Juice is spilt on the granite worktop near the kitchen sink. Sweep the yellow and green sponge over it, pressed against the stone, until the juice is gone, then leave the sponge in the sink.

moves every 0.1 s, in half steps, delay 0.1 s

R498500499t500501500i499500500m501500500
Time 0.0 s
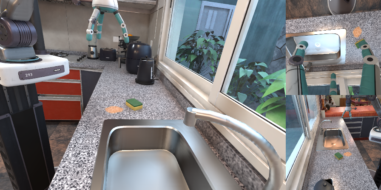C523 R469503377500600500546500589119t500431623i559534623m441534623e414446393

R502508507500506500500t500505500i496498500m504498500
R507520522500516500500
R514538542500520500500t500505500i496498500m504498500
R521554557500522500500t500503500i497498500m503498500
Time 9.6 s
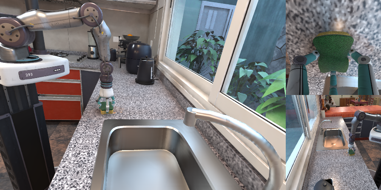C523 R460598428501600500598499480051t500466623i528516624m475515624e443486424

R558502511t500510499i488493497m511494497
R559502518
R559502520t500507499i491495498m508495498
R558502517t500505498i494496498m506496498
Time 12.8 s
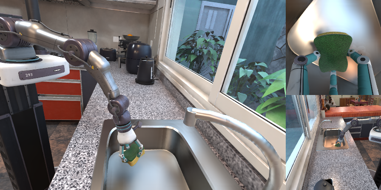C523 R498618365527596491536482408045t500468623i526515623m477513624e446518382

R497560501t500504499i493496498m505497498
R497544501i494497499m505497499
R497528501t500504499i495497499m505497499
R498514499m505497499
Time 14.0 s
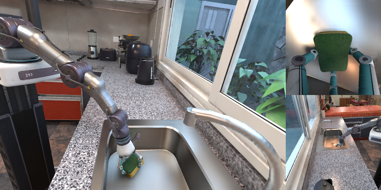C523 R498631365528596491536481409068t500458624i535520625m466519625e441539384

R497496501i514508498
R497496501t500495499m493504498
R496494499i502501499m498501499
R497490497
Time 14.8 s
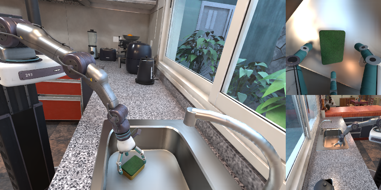C523 R498624365528596491536481409105t500441623i551530623m449529623e444530383

R496400499
R496398499
R496404499
R498412499
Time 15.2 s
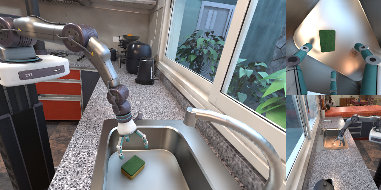C523 R498603366528596491536481409105t500441623i551530623m449529623e447507382

R498430499
R498448499
R496470499
hold
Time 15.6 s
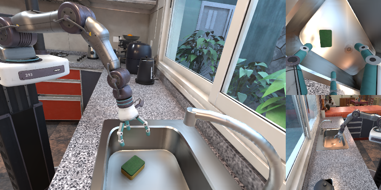C523 R498589366528596491536481409105t500441623i551530623m449529623e445493383

R499498497
hold
hold
hold
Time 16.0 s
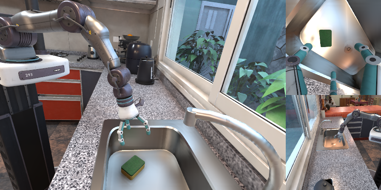C523 R498589366528596491536481409105t500441623i551530623m449529623e445492383

hold
hold
hold
hold
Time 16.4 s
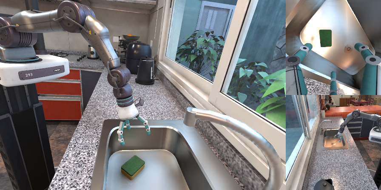C523 R498589366528596491536481409105t500441623i551530623m449529623e445492383

hold
hold
hold
hold
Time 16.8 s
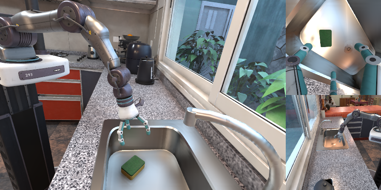C523 R498589366528596491536481409105t500441623i551530623m449529623e445492383

hold
hold
hold
hold
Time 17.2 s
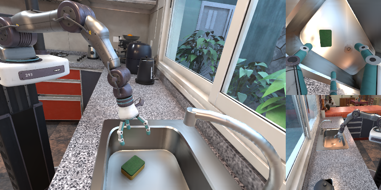C523 R498589366528596491536481409105t500441623i551530623m449529623e445492383

done
